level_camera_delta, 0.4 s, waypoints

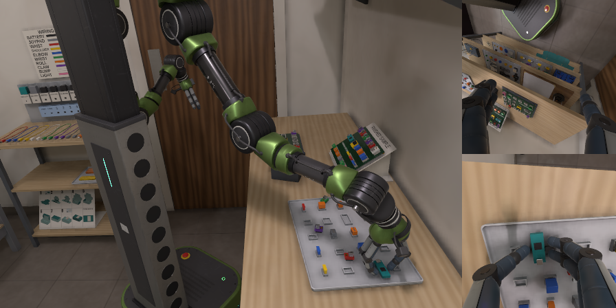R 316 652 613, -5 100 0, -100 -5 -4, 28, tips 0 -23 145, 12 22 147, -12 21 146. L -219 491 1569, 36 88 -31, -6 35 93, 126, tips 0 75 145, 12 -74 147, -12 -74 147. Base. Camera 679, -4 44 90, 99 10 0

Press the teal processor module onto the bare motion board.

R500501500500500500489t500510500i500495500m500496500 L500500500 B499500500
